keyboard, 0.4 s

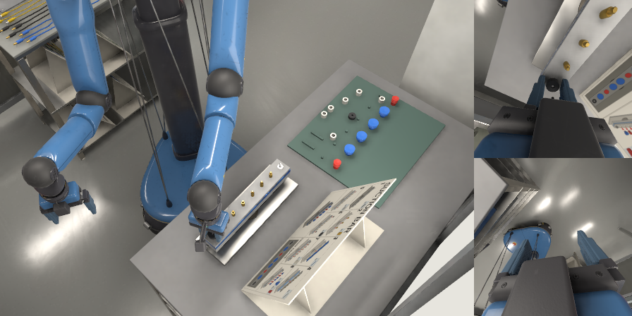R -500 1072 516, 0 100 0, -96 0 -27, 94. L -112 1101 460, 0 100 0, 94 0 -34, 33. Base. Camera 1207, -3 84 54, 100 4 0

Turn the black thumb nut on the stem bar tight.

L> r1 x12
